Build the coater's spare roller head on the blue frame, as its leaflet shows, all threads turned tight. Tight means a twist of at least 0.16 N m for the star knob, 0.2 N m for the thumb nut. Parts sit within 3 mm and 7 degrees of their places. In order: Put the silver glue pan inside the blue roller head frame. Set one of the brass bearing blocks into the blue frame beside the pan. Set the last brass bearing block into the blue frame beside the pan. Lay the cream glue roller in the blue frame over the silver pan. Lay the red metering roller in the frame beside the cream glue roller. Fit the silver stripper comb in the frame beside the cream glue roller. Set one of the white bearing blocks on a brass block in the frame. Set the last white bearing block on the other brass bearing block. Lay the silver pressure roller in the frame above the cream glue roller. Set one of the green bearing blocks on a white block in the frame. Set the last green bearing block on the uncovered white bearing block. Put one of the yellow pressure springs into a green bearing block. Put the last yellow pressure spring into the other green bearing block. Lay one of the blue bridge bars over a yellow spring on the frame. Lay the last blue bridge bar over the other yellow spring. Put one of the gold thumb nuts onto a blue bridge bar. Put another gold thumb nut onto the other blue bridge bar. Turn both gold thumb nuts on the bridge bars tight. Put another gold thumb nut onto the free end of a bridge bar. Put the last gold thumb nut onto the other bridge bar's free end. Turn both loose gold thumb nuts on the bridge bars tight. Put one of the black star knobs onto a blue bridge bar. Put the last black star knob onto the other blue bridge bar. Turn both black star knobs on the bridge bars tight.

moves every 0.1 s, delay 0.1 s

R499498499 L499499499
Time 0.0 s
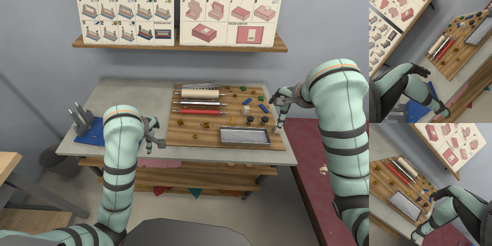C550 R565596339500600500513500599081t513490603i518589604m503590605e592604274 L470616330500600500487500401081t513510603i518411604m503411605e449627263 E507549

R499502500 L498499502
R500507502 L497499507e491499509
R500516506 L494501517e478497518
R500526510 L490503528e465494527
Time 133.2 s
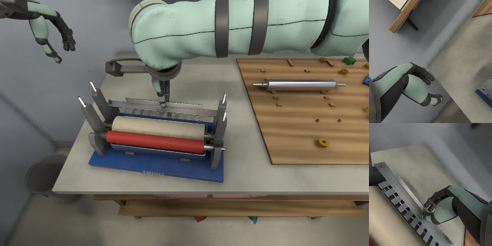C551 R483578328498598482500518598012t512527605i520551605m505551605e556520293 L429552340500600500490500401036t513485605i518436605m503437605e379522261 E500534

R501496498 L502496499
R502492499 L505494500500502500500
R505488503500498501500 L513495504500506500500
R510484508501496501500 L523497508500511500500
R519482516503492501500 L537499514500518500500
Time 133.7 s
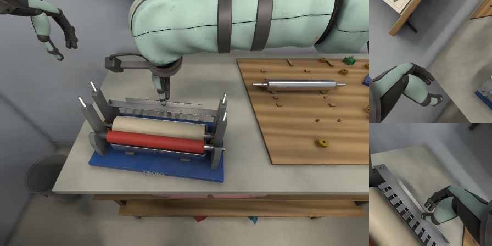C551 R484576329498598482499518598012t512527605i520552605m505552605e558519293 L432551341500600500485500401036t513485605i518436605m503437605e380522263 E500534

R527480524504487501500 L549500519501523500500
R535476532505483501500 L557500523501527500500
R541473537506481501500 L560500524500529500500
R542472539506480501500 L559500523501529500500
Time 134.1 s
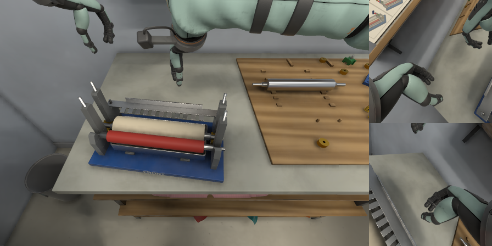C551 R495567340499599487480512597012t512527605i520552605m505552605e569522292 L451551350500600499454499411036t513485605i518436605m503437605e391524277 E500534

R541472538506479501500 L557499521501527500500
R537476532506482501500 L547499518501523500500
R530480526506485501500 L536499513501518499500
R520485518504490500500 L522499507501511499500
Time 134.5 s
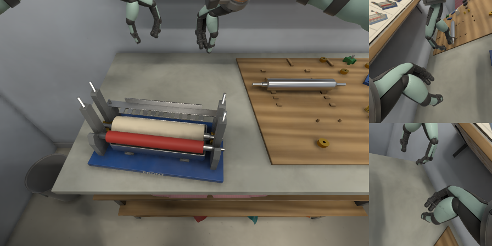C551 R512556357500600496452504588012t512527605i520552605m505552605e578527291 L475552359499600499422499437036t513485605i518436605m503437605e412529291 E500534

R511491510502494500500 L510499503501505500500
R504495503 L503499500501502500500
R500497499501499500500
hold
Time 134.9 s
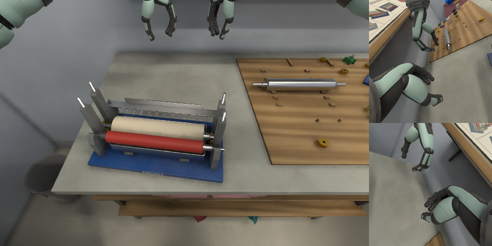C551 R518552363499600499443501582012t512527605i520552605m505552605e579528291 L481552362500600500416500446036t513485605i518436605m503437605e421530294 E500534

R500499499
hold
hold
L500498498
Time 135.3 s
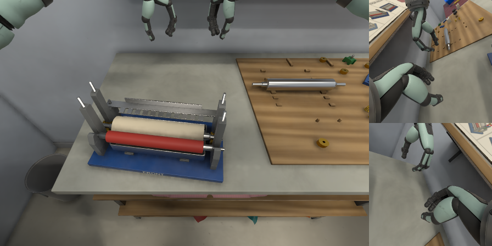C551 R518552363499600500443500582012t512527605i520552605m505552605e579528291 L481552362500600500416500446036t513485605i518436605m503437605e421530294 E500534

R499498497 L499498498
R498498497
R498498498 L499498498
hold
hold
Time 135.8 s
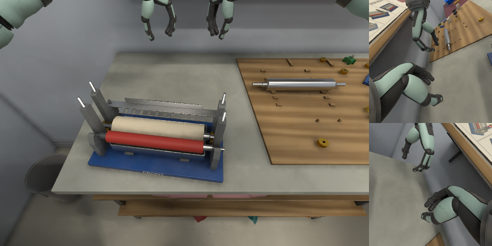C551 R518552363499600500443500582012t512527605i520552605m505552605e579528291 L481552362500600500416500446036t513485605i518436605m503437605e421530294 E500534

hold
B501495496
B502487489
R504499499500500500500 B504476480
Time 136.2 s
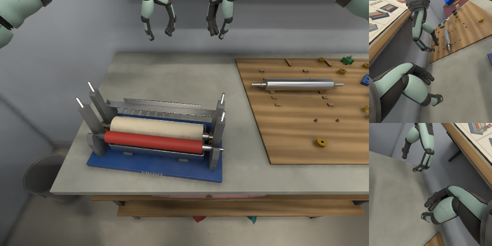C551 R518552363500600500443500582012t512527605i520552605m505552605e579528292 L481552362500600500416500446036t513485605i518436605m503437605e421530294 E500534

B506466472
B507457464
B508450458
B509443453
